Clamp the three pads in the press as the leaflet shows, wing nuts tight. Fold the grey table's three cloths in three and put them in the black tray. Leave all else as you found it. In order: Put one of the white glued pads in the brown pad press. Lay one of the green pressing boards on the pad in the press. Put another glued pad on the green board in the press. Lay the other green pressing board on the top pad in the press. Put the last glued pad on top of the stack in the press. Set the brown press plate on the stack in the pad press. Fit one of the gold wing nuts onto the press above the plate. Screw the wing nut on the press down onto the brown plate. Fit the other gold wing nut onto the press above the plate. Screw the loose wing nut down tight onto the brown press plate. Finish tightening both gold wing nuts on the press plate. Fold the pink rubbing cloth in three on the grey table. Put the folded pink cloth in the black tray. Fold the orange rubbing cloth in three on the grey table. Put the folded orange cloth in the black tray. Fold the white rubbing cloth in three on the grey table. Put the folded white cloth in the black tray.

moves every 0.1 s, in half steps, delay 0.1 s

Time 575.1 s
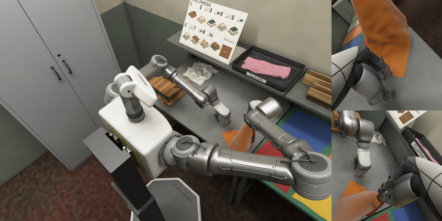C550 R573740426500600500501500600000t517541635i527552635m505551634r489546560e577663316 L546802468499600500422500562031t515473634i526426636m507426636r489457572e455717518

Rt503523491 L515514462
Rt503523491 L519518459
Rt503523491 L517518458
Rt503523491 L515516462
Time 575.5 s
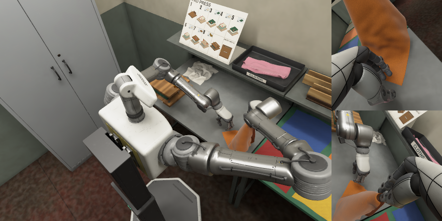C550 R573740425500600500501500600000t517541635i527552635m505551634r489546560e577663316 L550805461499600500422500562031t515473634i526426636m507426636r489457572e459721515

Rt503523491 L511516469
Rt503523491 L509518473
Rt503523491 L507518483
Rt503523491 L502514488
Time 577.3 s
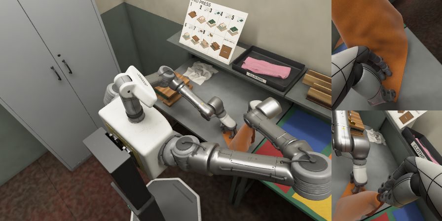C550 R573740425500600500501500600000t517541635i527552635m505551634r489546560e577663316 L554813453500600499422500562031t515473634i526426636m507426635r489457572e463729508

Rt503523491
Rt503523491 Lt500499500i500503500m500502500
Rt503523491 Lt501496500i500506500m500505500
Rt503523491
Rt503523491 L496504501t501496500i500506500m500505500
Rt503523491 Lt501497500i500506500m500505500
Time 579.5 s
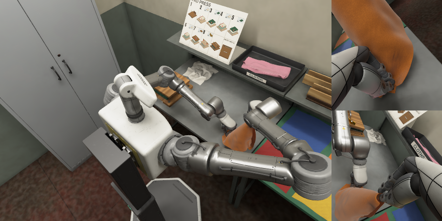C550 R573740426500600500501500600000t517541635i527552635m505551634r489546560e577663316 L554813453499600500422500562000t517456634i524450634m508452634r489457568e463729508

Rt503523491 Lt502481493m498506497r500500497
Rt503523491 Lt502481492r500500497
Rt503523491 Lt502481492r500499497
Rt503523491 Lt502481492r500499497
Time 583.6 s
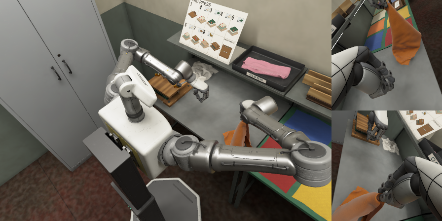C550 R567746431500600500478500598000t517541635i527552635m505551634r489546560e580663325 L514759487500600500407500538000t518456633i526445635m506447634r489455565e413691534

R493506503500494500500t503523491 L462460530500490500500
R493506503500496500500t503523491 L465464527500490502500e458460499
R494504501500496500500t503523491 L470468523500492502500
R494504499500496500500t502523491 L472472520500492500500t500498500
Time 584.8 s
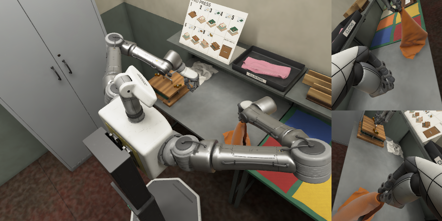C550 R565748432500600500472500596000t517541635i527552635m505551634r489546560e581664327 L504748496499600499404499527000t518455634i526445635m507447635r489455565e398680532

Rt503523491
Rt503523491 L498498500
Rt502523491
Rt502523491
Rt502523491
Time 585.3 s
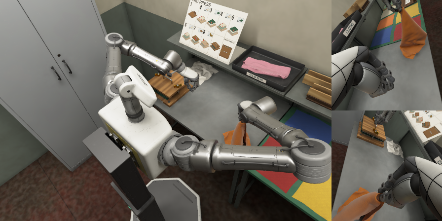C550 R565748432500600500472500596000t517541635i527552635m505551634r489546560e581664327 L504748496499600499404499527000t518455634i525445635m507447635r489455565e398680532

Rt502523491
Rt502523491
Rt502523491
Rt502523491 L499500496
R498496498t502523491 L510512488500502498500t499504501i500496501m500494501r500501501
R500494498500502500500t502523491 L522526477500506498500t497516501i502486501m501484501r501501504
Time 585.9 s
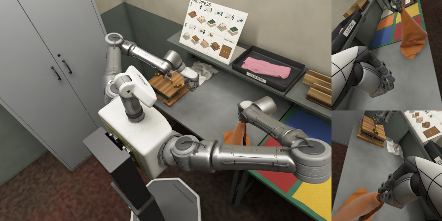C550 R565748432500600500472500596000t517541635i527552635m505551634r489546560e581664327 L504748495499600499404499527000t518455634i525445635m507447635r489455565e399681532

R501492496t502523491 L534540469500510500500t496526501i501477501m501474501r500501505
R503492496500504500500t502523491 L541548462500512500500t496522500i500480500m499481500r500501505
R501492496t502523491 L548556457500514500500t498513499i499484499m499485499
R499494496t502523491 L550560454500516500500
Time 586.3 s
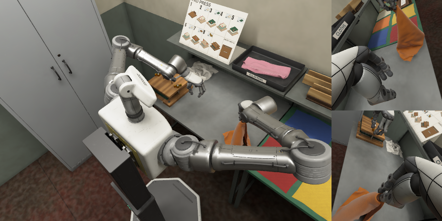C550 R566747432500600500474500596000t517541635i527552635m505551634r489546560e581664326 L510756490499600499406500533038t514478635i527424636m508424636r489456570e407687533

R499494496500502498500t502523491 L551560452500516498500m500495500
R501494496t502523491 L551560452500514498500e577550489
R499492496500502500500t502523491 L551560452500514498500
R498492498t502523491 L553560452500514498500
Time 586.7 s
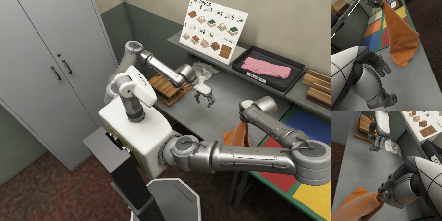C550 R566746431500600500475500597000t517541635i527552635m505551634r489546560e580663325 L523770479499600499410499545050t513482634i526416635m507416635r489457572e427700532

R498494498500502500500t502523491 L551562452500514498500
R500494498t502523491 L551560452500512498500
R498494498500502500500t502523491 L551558452500510498500
R498494498500502500500t502523491 L551558452500508498500
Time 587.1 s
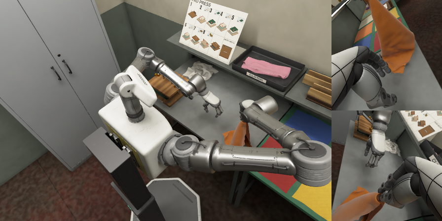C550 R567745431500600500476500597000t517541635i527552635m505551634r489546560e580663324 L534783470499600499415499553050t513482634i526416635m507416635r489457572e442711526

R498494498t502523491 L549558449500508498500
R498494498500502500500t502523491 L549558451500508498500
R498496498t502523491 L546552455500508498500
R498496498t502523491 L541548460500506498500
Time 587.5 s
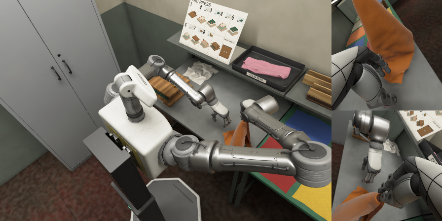C550 R567744430500600500478500598000t517541635i527552635m505551634r489546560e580662324 L545796459499600499419499558050t513482634i526416635m507416635r489457572e455720517

Rt502523491 L534544465500504498500e543528463
R498494500500502500500t502523491 L529540470501504496500e538524466
Rt502523491 L522536477
R496494499t502523491 L517532483498502498500
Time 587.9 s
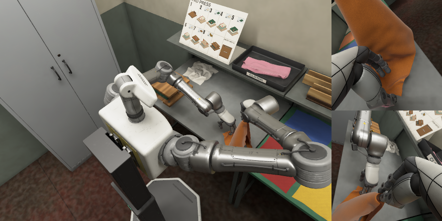C550 R567743430500600500479500598000t517541635i527552635m505551634r489546560e579662323 L553805452499600499421500561050t513482634i526416635m507416635r489457572e463725510

Rt502523491 L510526488498500498500
R496496499t502523491 L508518491
Rt502523491 L503510494
Rt502523491 L500502498500500498500
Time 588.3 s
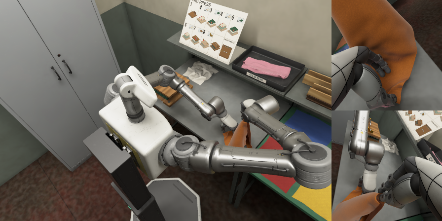C550 R567743430499600500479500598000t517541635i527552635m505551634r489546560e579662323 L555810450500600499421501561050t513482634i526416635m507416635r489457572e465728507

R498498500t502523491
Rt502523491
Rt502523491
Rt502523491
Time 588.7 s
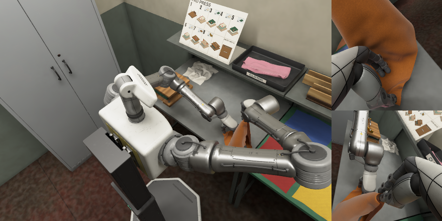C550 R568743430499600500479500598000t517541635i527552635m505551634r489546560e579662323 L556810450501600499421501561050t513482634i526416635m507416635r489457572e464729507

Rt502523491
Rt502523491
Rt502523491
Rt502523491
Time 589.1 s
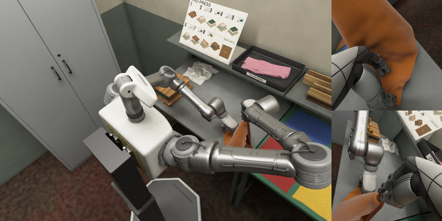C550 R568743430499600500479500598000t517541635i527552635m505551634r489546560e579662323 L556810450501600499421501561050t513482634i526416635m507416635r489457572e464729507

Rt502523491 L496500501
Rt502523491 L496506499
Rt502523491 L496512499
Rt502523491 L498514500
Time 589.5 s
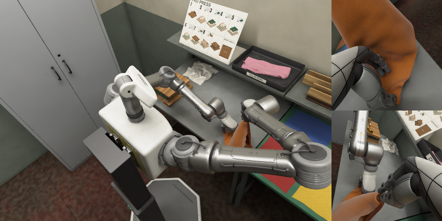C550 R568743430499600500479500598000t517541635i527552635m505551634r489546560e579662323 L555812450501600499421501561050t513482634i526416635m507416635r489457572e464730507

Rt502523491 L498510500
Rt502523491 L498506500
Rt502523491
Rt502523491 L496502499
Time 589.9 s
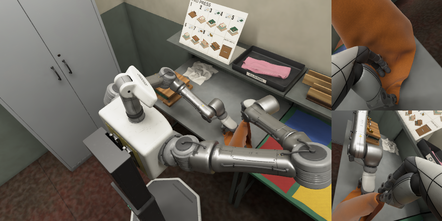C550 R568743430500600500479500598000t517541635i527552635m505551634r489546560e579662323 L556813450500600499421501561050t513482634i526416635m507416635r489457572e464730506

Rt502523491
Rt502523491
Rt502523491
Rt502523491 Lt500497500i500502500m500502500
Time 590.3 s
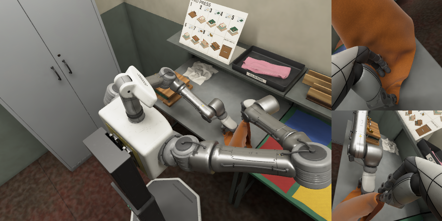C550 R568743430499600500479500598000t517541635i527552635m505551634r489546560e579662323 L556813450500600499421501561050t513482634i526416635m507416635r489457572e465730506

Rt502523491 Lt501494500i500505500m500505500
Rt502523491 L496504499
Rt502523491 Li500505500m500505500
Rt502523491 Lt501496500i500505500m500505500
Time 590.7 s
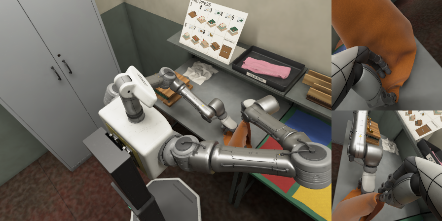C550 R567743430500600500479500598000t517541635i527552635m505551634r489546560e579662323 L555813450500600499421501561042t514479634i526421635m507421635r489457572e465730506

Rt502523491 Li500505500m500505500
Rt502523491 Lt501496500i500505500m500505500
Rt502523491 Li500505500m500505500
Rt502523491 Lt501496500i500505500m500505500
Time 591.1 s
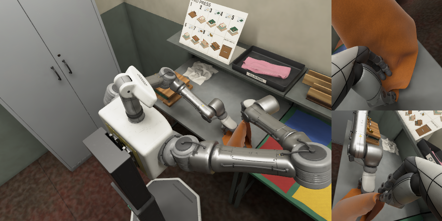C550 R567743430500600500479500598000t517541635i527552635m505551634r489546560e579662323 L556813450500600499421501561033t514477634i526428635m507427635r489457572e465730506

Rt502523491 Lt501496500i500505500m500505500
Rt502523491 Lt501496500i500505500m500505500
Rt502523491 Lt501495500i500505500m500505500
Rt502523491 Li500505500m500505500
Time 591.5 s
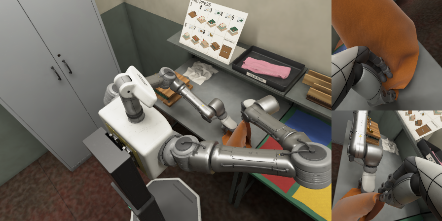C550 R567743430500600500479500598000t517541635i527552635m505551634r489546560e579662323 L556813450500600499421501561024t515474634i526434635m507434635r489457572e465730506

Rt502523491 Lt501495500i500505500m500505500
Rt502523491 Lt501495500i500505500m500505500
Rt502523491 Lt501495500i500505500m500505500
Rt502523491 Lt501495500i500505500m500505500
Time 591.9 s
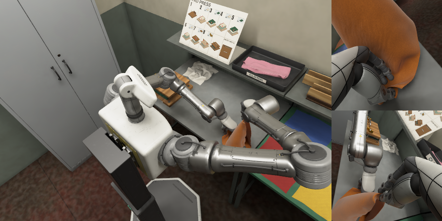C550 R567743430500600500479500598000t517541635i527552635m505551634r489546560e579662323 L556813450500600499421501561014t515470634i526440636m507440635r489457572e465730506

Rt502523491 Lt501495500i500506500m500505500
Rt502523491 Lt501495500i500506500m500505500
Rt503523491 Lt501495500i500506499m500505500
Rt503523491 Lt501495500m500505500
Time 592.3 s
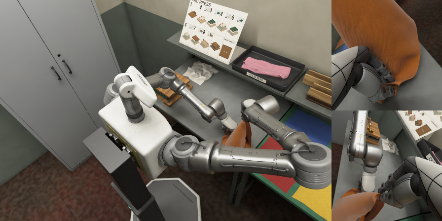C550 R567743430500600500479500598000t517541635i527552635m505551634r489546560e579662323 L556813450500600499421501561002t516465634i526447635m507446635r489457572e465730506

Rt502523491 Lt501495500
Rt502523491 Lt501496500
Rt502523491 Lt501492498i498504499m500504498r500500499
Rt503523491 Lt502484495i497507497m499508496r500500497
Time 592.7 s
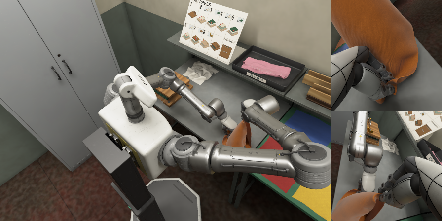C550 R567743430500600500479500598000t517541635i527552635m505551634r489546560e579662323 L556813450501600499421501561000t516464635i526448635m507448636r489457571e465730506

Rt503523491 Lt502477492i496511496m498511494
Rt502523491 Lt502478492r500500497
Rt502523491 Lt502478492r500500497
Rt502523491 Lt502478492r500500497
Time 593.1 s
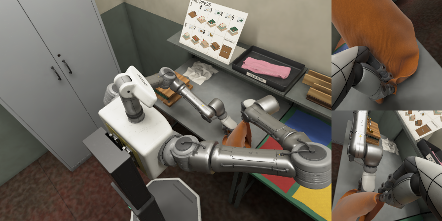C550 R567743430500600500479500598000t517541635i527552635m505551634r489546560e579662323 L556813450500600499421501561000t516463635i527449635m507449635r489457568e465730506

Rt503523491 Lt502478492r500500497
Rt503523491 Lt502478492r500499497
Rt502523491 Lt502478492r500499497
Rt502523491 Lt502478492r500499497
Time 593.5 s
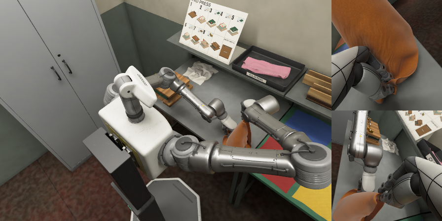C550 R567743430500600500479500598000t517541635i527552635m505551634r489546560e579662323 L556813450500600499421501561000t516464635i527449634m507449635r489456564e465730506

Rt502523491 Lt502478492
Rt503523491 Lt502477492r500499498
Rt503523491 Lt502477492
Rt502523491 Lt502477492r500498499
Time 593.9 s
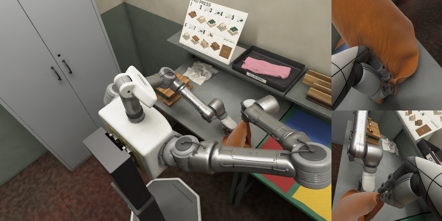C550 R567743430500600500479500598000t517541635i527552635m505551634r489546560e579662323 L556813450500600499421501561000t516464635i527449634m507450635r489455561e465730506

Rt502523491 Lt502477492
Rt502523491 Lt502477492
Rt503523491 Lt502477492
Rt503523491 Lt502477492
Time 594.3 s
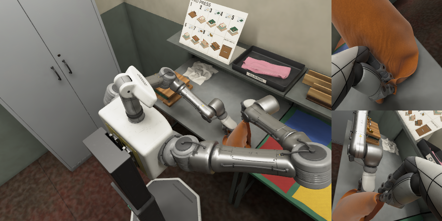C550 R567743430500600500479500598000t517541635i527552635m505551634r489546560e579662323 L556813450500600499421501561000t516464635i527449634m507450635r489453560e465730506

Rt502523491 Lt502477492
Rt502523491 Lt502477492
Rt502523491 Lt502477492
Rt503523491 Lt502477492
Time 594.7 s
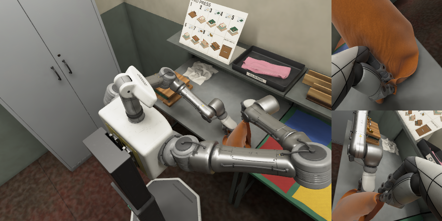C550 R567743430500600500479500598000t517541635i527552635m505551634r489546560e579662323 L556813450500600499421501561000t516464635i527449634m507450635r489453560e465730506

Rt503523491 Lt502477492
Rt502523491 Lt502477492
Rt502523491 Lt502477492
Rt502523491 Lt502477492
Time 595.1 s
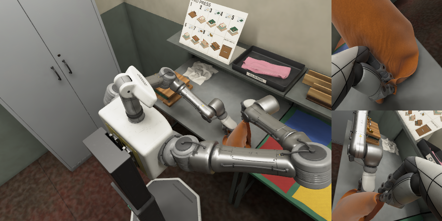C550 R567743430500600500479500598000t517541635i527552635m505551634r489546560e579662323 L556813450500600499421501561000t516464635i527449634m507450635r489453560e465730506

Rt503523491 Lt502477492
Rt503523491 L493498503t502477492
R496500501t502523491 L489490506t502477492
R496500501500498498500t502523491 L482478511498498498500t502477492
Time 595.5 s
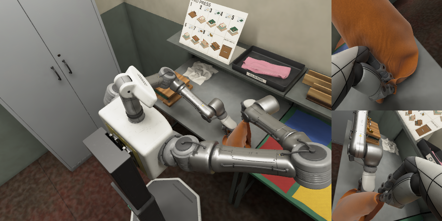C550 R568743430499600500479500598000t517541635i527552635m505551634r489546560e579662323 L555813450500600499421501561000t516464635i527449634m507450635r489453560e464730507

R494500501t502523491 L477464516500496500500t502477492
R494502501500498500500t503523491 L472456522500494500500t502477492
R494504501500498500500t503523491 L469452525500494500500t502477492
R496504501500496500500t502523491 L465452529500494500500t502477492
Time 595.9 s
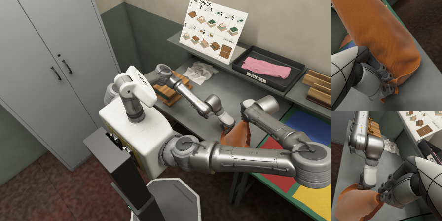C550 R567744430500600500477500597000t517541635i527552635m505551634r489546560e580663324 L550805455501600499419501558000t516464635i527449634m507450635r489453560e457727513

R494504501t502523491 L462448530500494500500t502477492
R493504503500498500500t502523491 L460450532500494502500t502477492
R493506503500498500500t502523491 L460450534500494502500t502477492
R496506501t502523491 L460450534500494502500t502477492
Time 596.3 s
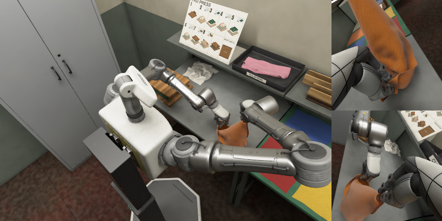C550 R567745431500600500475500597000t517541635i527552635m505551634r489546560e580663324 L542794461501600499416501554000t516464635i527450634m507450635r489453560e448721520

R496506501500496500500t502523491 L460450534500494502500t502478492
R494504501t502523491 L460450534500494502500t502478492
R493504503t502523491 L460450534502494502500t502477492
R493506503500498500500t502523491 L460450532502494502500t502477492e461454524
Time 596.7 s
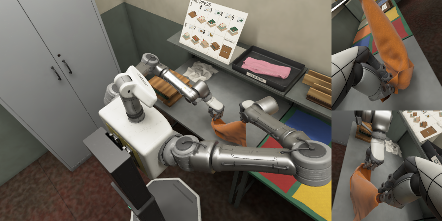C550 R566746431500600500474500596000t517541635i527552635m505551634r489546560e580664325 L534784468500600500414501551000t516464635i527450634m507450635r489453560e439714526

R493506503500496498500t502523491 L460452532500494502500t502477492e462450522
R494504501t502523491 L460450532500494502500t502477492
R496504501500498500500t502522491 L460448532500492500500t502478492
R496504501t502522491 L463446528500490500500t502478492
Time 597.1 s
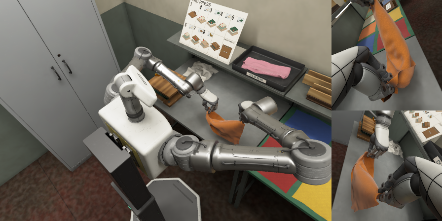C550 R566748432500600500471500596000t517541635i527552635m505551634r489546560e581664326 L527774475500600500411500546000t516464635i527450634m507450635r489453560e430704531

R495504503500498500500t502523491m501493496 L463446528500490502500t502477492
R496504501t502523491 L465444527500490502500t502477492
R496504501500498500500t502522491 L465444525500490500500t502477492
R494504501t502522492 L468448521500490500500t502478492
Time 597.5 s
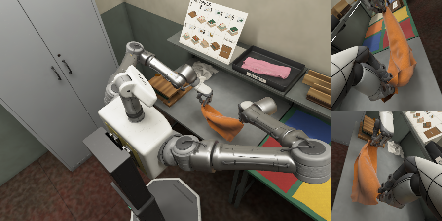C550 R565749432500600500470500595000t517541635i527552635m506551634r489546560e581665327 L520763481500600500408500539000t516464635i527450634m507450635r489453560e420696533

Rt502522492 L470454521500490502500t502478492
R496504501t502522492 L475460518500490502500t502478492
R498504502500498500500t502522492 L477464514500492500500t502477492
R496504499t502522492 L482470513500494500500t502478492
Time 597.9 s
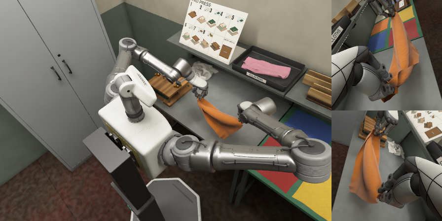C550 R565750433500600500470500595000t517541635i527552635m506551634r489546560e582665328 L514754485500600500406500533000t516464634i527450634m507450635r489453560e413690534

R496500499t502522491 L484474511500496502500t502478492
R496500499t502522491 L489482506t502478492
Rt502522491 Lt502478492
Rt502522492 Lt502478492
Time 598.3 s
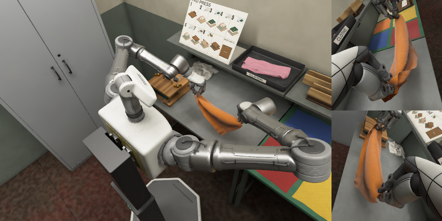C550 R565750433500600500469500595000t517541635i527552635m506551634r489546560e582665328 L512750487499600499405499531000t516464634i527450634m507450635r489453560e410687534

Rt502522492 Lt502478492
Rt502522492 Lt502478492
Rt502522491 Lt502478492
Rt502522491 Lt502478492
